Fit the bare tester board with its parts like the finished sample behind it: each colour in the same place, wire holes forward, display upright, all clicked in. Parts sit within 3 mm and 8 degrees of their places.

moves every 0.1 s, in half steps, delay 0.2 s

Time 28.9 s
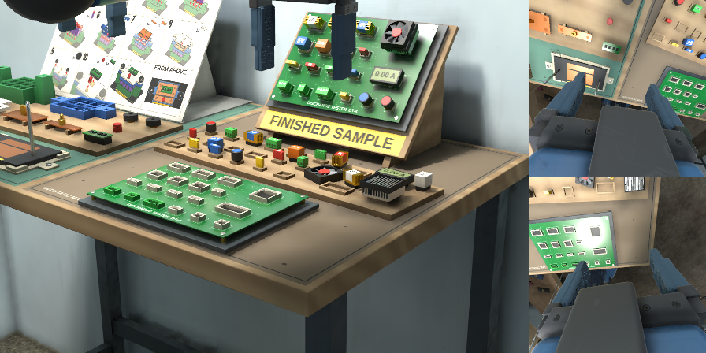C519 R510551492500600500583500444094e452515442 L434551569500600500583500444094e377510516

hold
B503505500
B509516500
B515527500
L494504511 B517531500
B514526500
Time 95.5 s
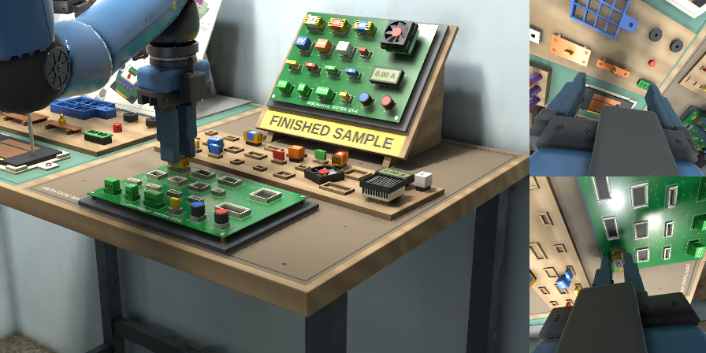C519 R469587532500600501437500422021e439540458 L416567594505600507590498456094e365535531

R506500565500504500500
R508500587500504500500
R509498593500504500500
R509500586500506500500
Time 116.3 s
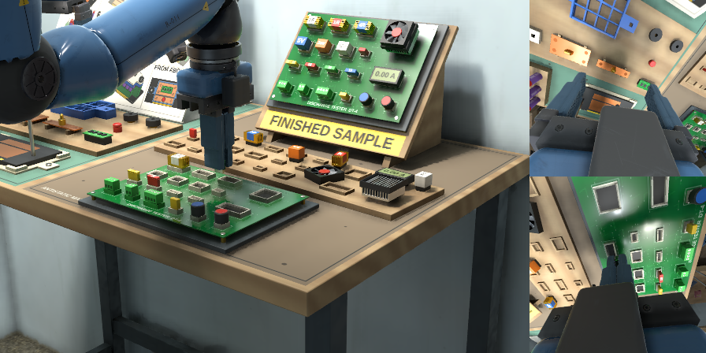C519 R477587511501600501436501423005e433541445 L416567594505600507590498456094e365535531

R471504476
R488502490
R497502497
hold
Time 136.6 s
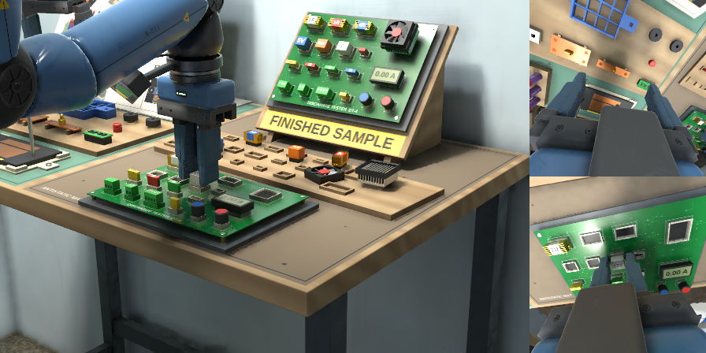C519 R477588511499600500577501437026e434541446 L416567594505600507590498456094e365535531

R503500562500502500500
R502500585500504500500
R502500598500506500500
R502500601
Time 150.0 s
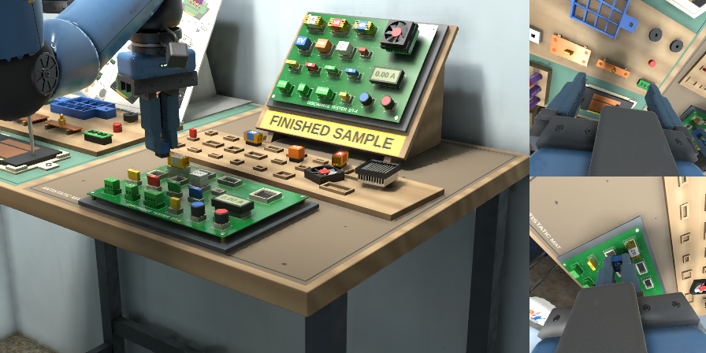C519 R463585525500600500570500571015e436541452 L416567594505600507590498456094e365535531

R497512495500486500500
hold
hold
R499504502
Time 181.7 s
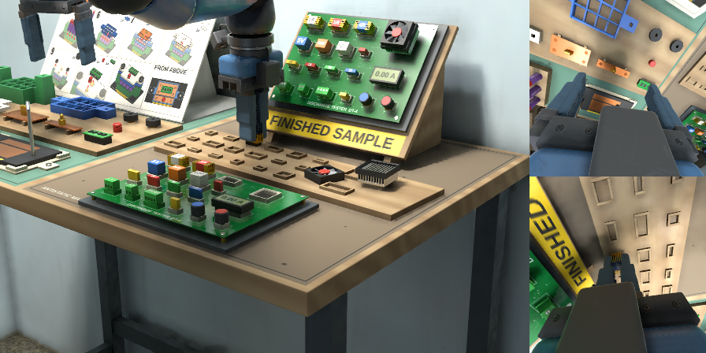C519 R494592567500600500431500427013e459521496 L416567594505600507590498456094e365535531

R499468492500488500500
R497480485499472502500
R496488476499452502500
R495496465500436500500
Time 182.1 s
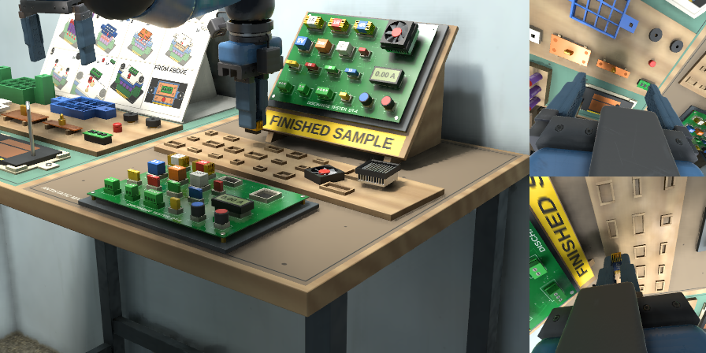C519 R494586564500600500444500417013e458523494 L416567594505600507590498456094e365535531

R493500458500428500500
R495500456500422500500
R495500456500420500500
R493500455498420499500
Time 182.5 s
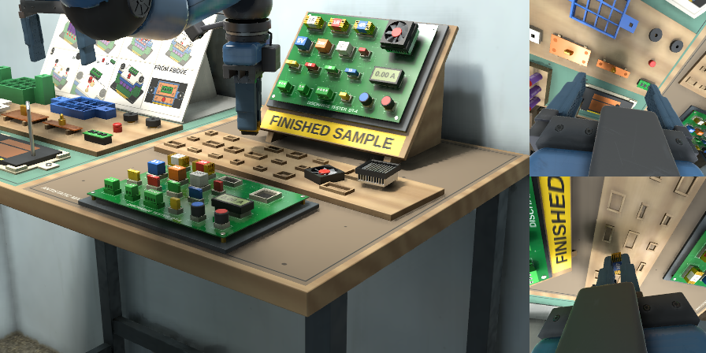C519 R493586555500600500497500400013e455529486 L416567594505600507590498456094e365535531

R493500455497420500500
R495500456499420502500
R495500456500420500500
R495500456500420500500
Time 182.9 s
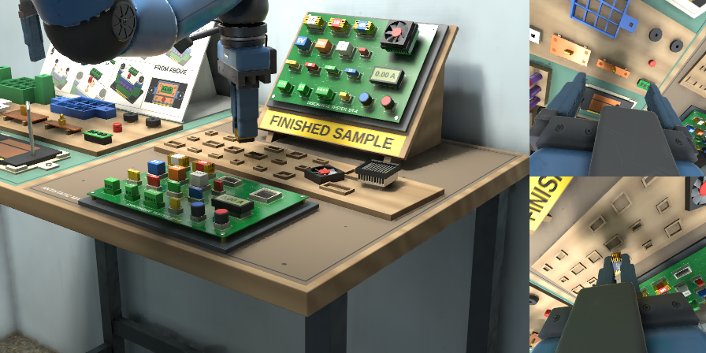C519 R491586547499600500549500413013e452533477 L416567594505600507590498456094e365535531

R493500455498420499500
R493500455498420499500
R495500456500420500500
R495500456499420502500
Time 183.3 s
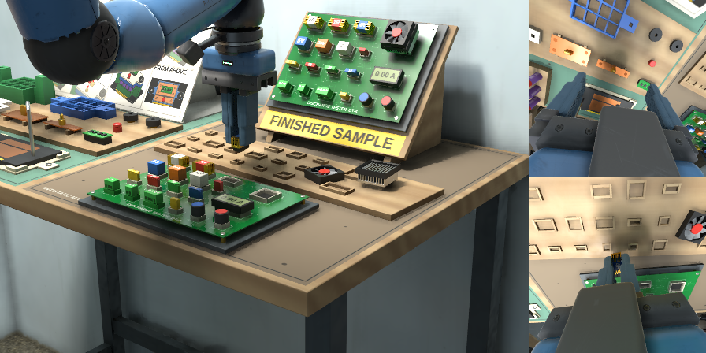C519 R490586535500600500594500465013e448537469 L416567594505600507590498456094e365535531

R493500455497420500500
R495500456500420500500
R495500456500420500500
R495500456500420500500
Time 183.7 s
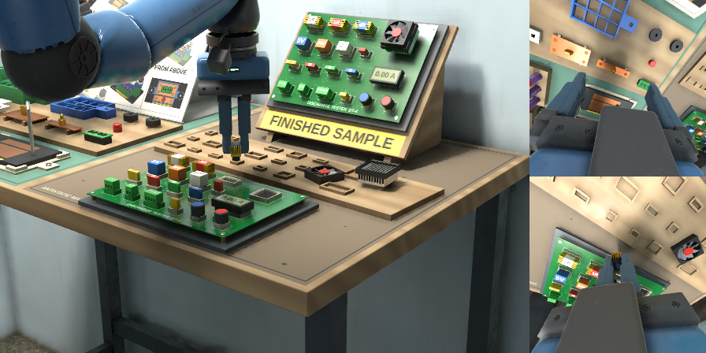C519 R489586526500600500597500526013e444539461 L416567594505600507590498456094e365535531

R495500459500426500500
R495500465498436499500
R495504475498452499500
R497508485500470500500
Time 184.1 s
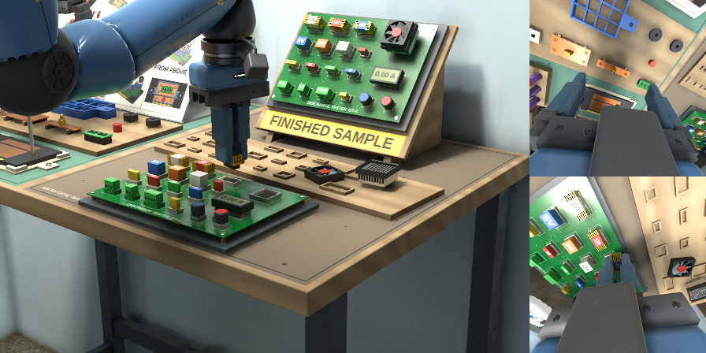C519 R488586518500600500573500568013e440541455 L416567594505600507590498456094e365535531

R499506492500486500500
R500502497
hold
hold
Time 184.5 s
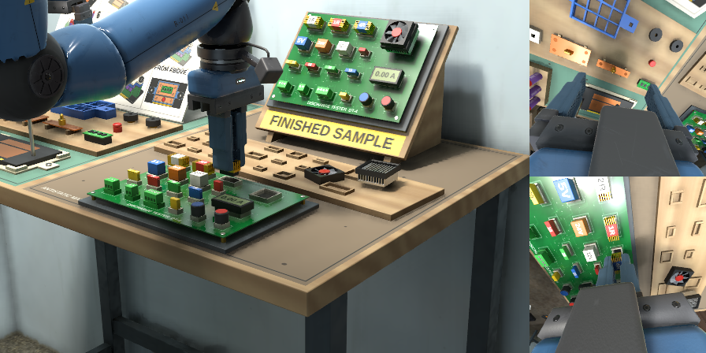C519 R487587516501600500563500578013e439541453 L416567594505600507590498456094e365535531

R500506500
R502512501
R502518501
R500518500
R500512500
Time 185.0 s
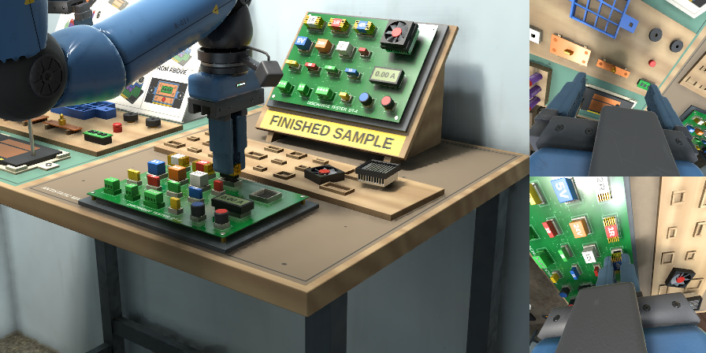C519 R487589516501600500563500578013e439541453 L416567594505600507590498456094e365535531

hold
R500506500
hold
hold
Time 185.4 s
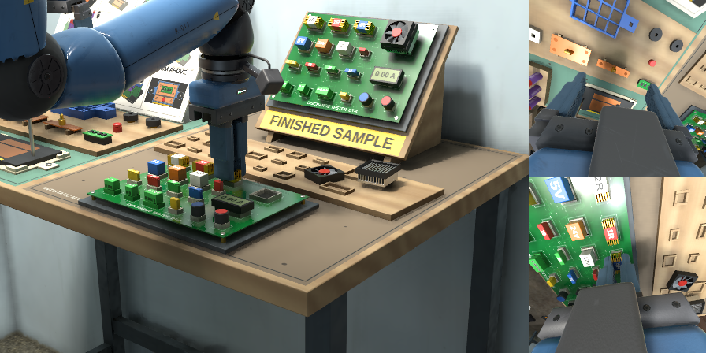C519 R487591516500600500563500578013e439541453 L416567594505600507590498456094e365535531

R500502500
R500498500
hold
hold
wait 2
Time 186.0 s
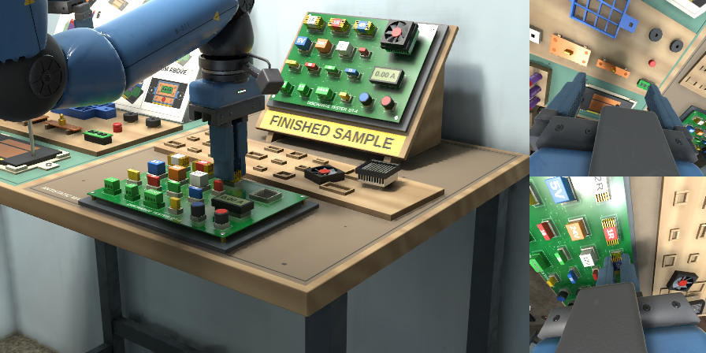C519 R487591516500600500563500578013e439541453 L416567594505600507590498456094e365535531

hold
R500498500500500500514
R500498500500500500508
hold
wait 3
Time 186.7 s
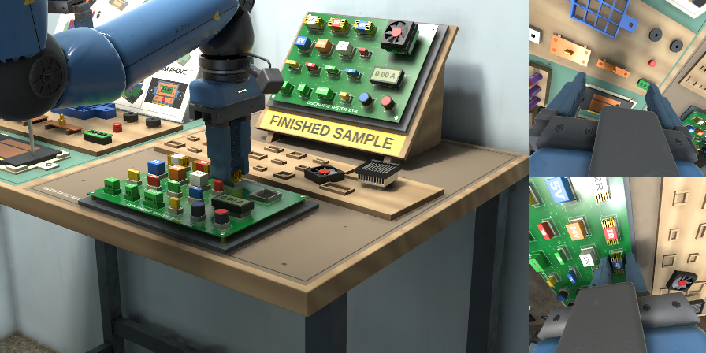C519 R487590516500600500563500578022e439541453 L416567594505600507590498456094e365535531

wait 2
R500482500
R503466500500500500531
R516472500
R534488503500498500500
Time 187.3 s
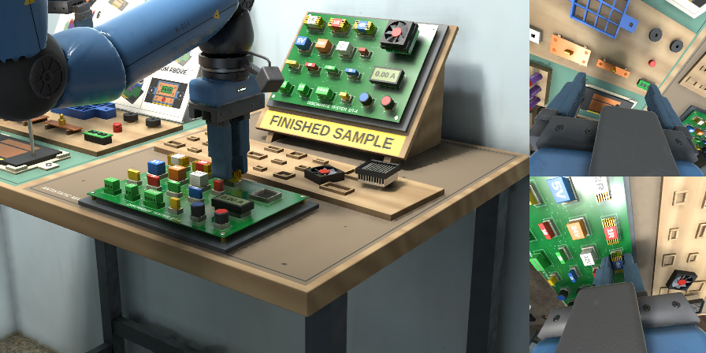C519 R488587516500600500563500578021e440541453 L416567594505600507590498456094e365535531

R561496504
R583498504500496500500
R594500505500494500500
R599500507
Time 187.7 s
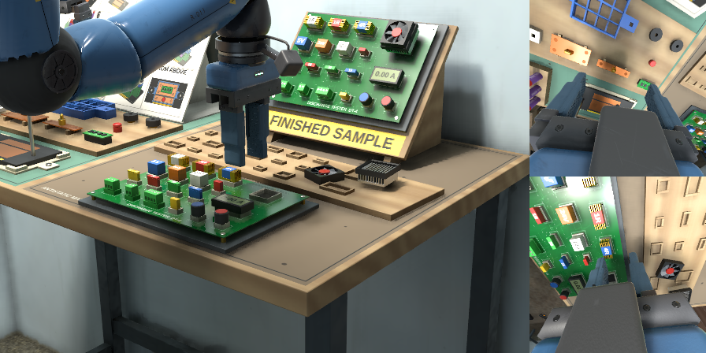C519 R500585517500600500561500579052e446539459 L416567594506600507590498456094e365535531

R601498506498496499500
R600498508500494497500
R593498507501494498500
R581498505
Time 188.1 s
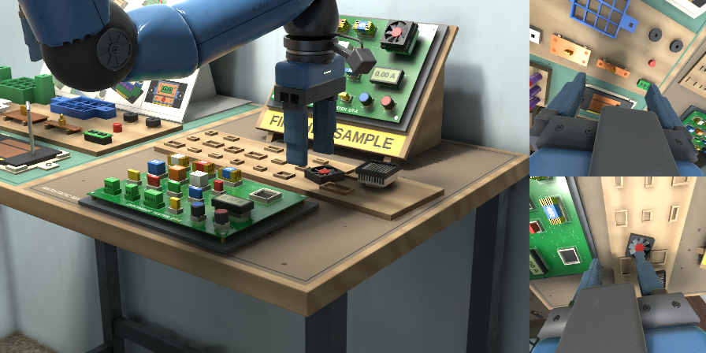C519 R523585518500600500558500581052e461534468 L416567594505600507590498456094e365535531

R560500503500498497500
R536502501
R514502502
R504498501500500500500
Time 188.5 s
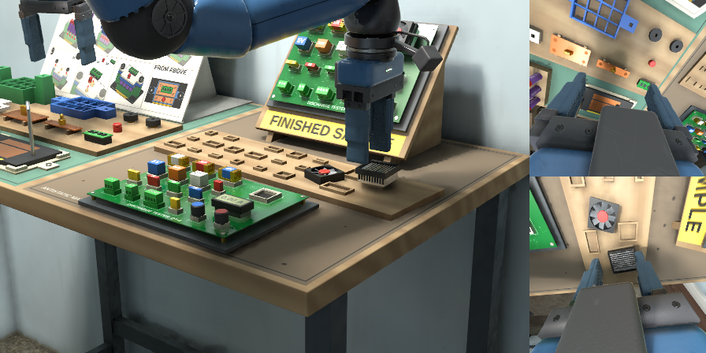C519 R536586519500600500557500582052e471529472 L416567594505600507590498456094e365535531

hold
hold
R499514502500498500500
R499528502
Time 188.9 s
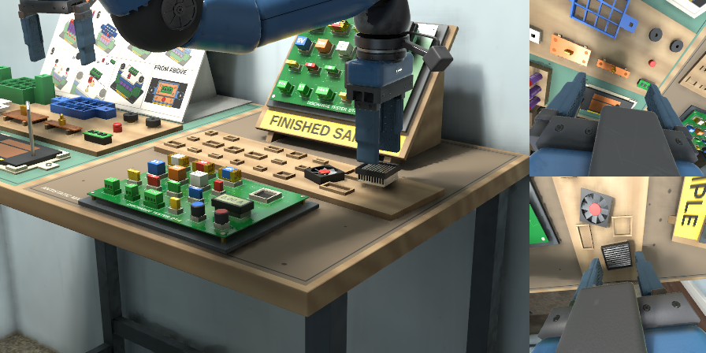C519 R537586519500600500557500582052e472528473 L416567594505600507590498456094e365535531

R498526499
R498518499
hold
R500502500
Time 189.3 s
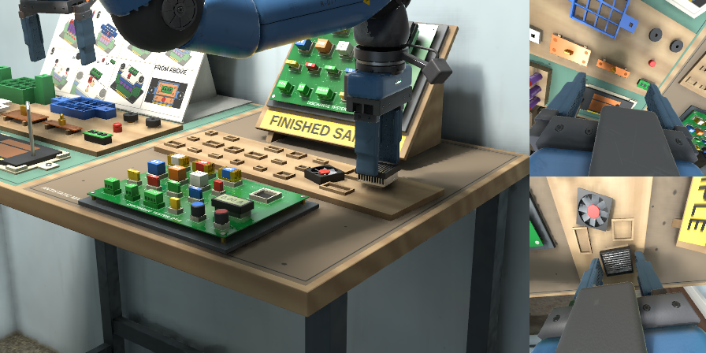C519 R537591519500600500556500583052e472528473 L416567594505600507590498456094e365535531

R500500500501500498460
R500500500500500500460
R500500500500500500460
R500498500
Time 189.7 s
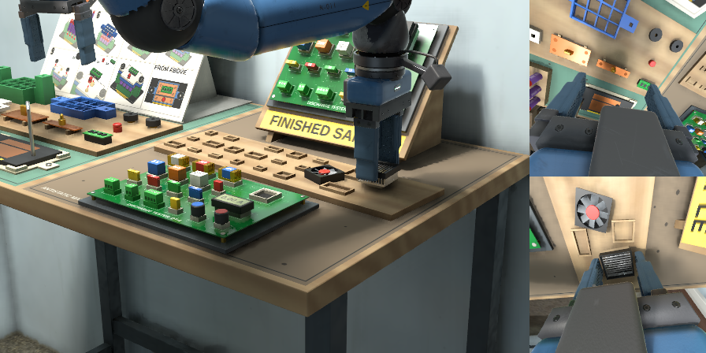C519 R537591519500600500556500583052e472528473 L416567594505600507590498456094e365535531

hold
R500498500500500500490
R500500500500500500490
R500500500500500500490
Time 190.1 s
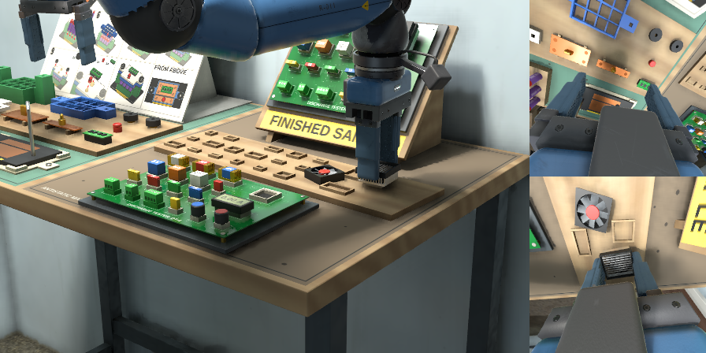C519 R537591519501600500556500583044e472528473 L416567594505600507590498456094e365535531

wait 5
R500480500
R497464497
R487470494
R473484488500502500500
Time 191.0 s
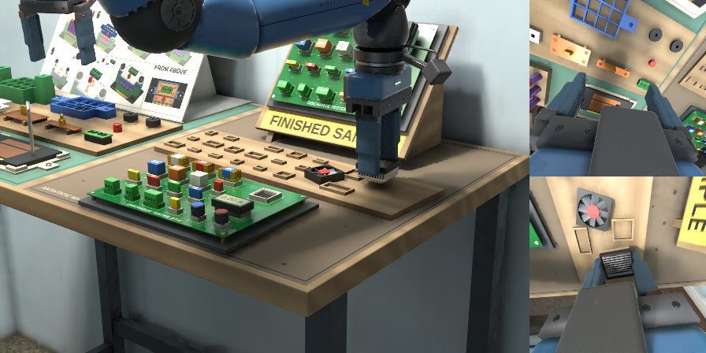C519 R537587519501600500556500583044e471529472 L416567594505600507590498456094e365535531

R454492480500504500500
R438498472
R429500467500504500500
R424500466500506500500
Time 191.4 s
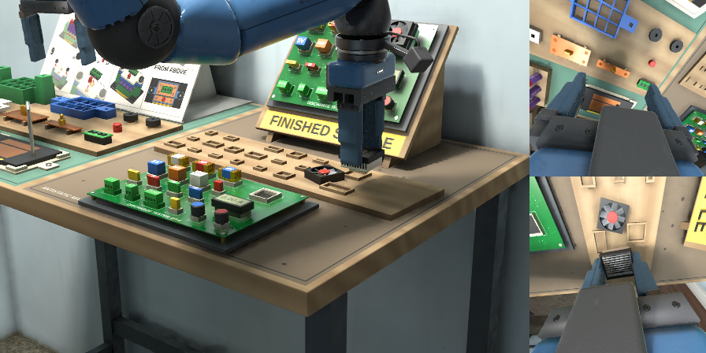C519 R525585514501600500558499582044e463534467 L416567594505600507590498456094e365535531

R420500465499506502500
R423500465499504502500
R430502468500504503500
R438502472500504503500
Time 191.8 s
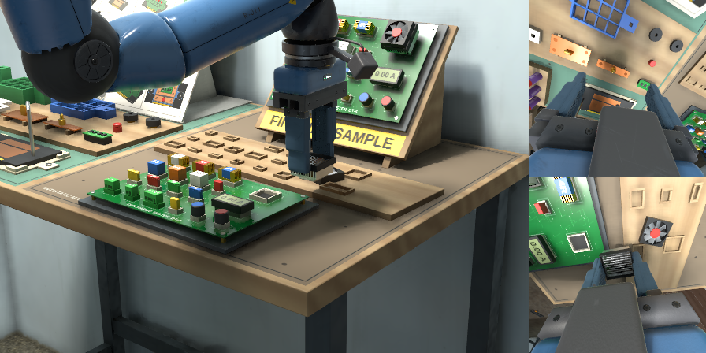C519 R508585506501600500561499579044e448539457 L416567594505600507590498456094e365535531

R454502480500504500500
R473502488
R488502495
hold
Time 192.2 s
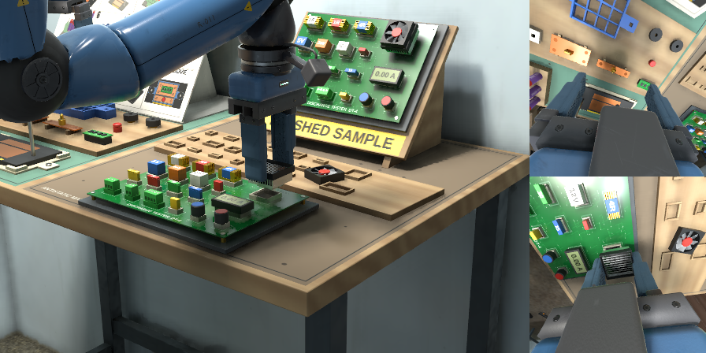C519 R500585503501600500563499578044e440541451 L416566594505600507590498456094e365535531

R500500500
hold
hold
R500506500
R500512500
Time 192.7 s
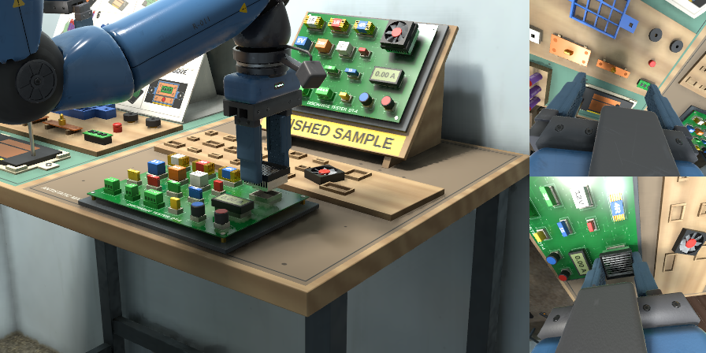C519 R499586502501600500563500578044e440541450 L416567594505600507590498456094e365535531

R498518499
R500518497
R501512498
hold
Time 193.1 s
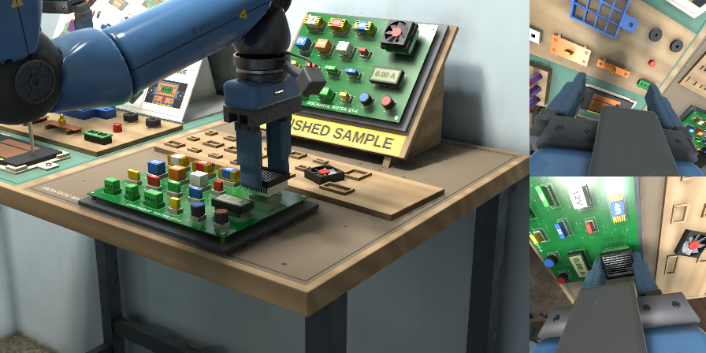C519 R499589502501600500563500578044e439541450 L416567594505600507590498456094e365535531

hold
hold
R500502500
R500498500
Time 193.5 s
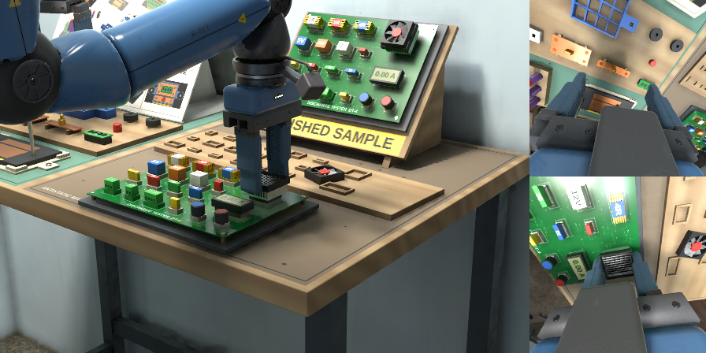C519 R499589502501600500563500578044e439541450 L416567594506600507590498456094e365535531

hold
R500496500
hold
hold
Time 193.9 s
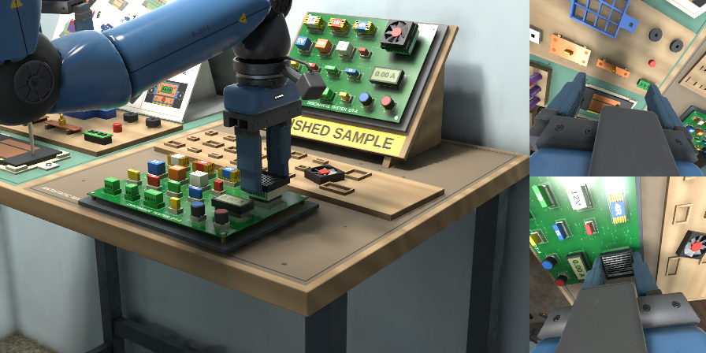C519 R499589502501600500563500578044e439541450 L416567594505600507590498456094e365535531

hold
R500496500500502500514
R500496500500502500508
hold
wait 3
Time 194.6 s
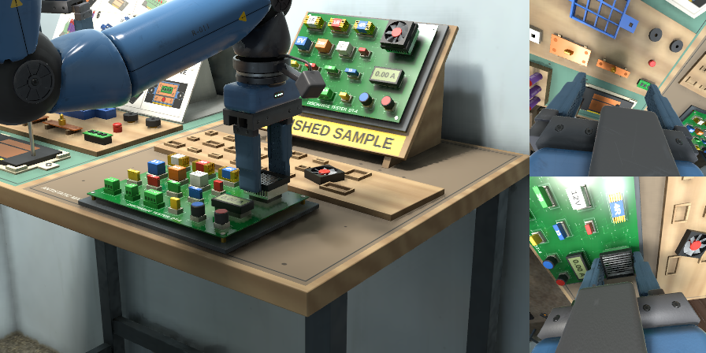C519 R499589502501600500563500577052e439541450 L416567594505600507590498456094e365535531

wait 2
R500500500500500500460
R500500500500500500460
R500500500500500500460
R500500500500500500460
R500500500500500500490
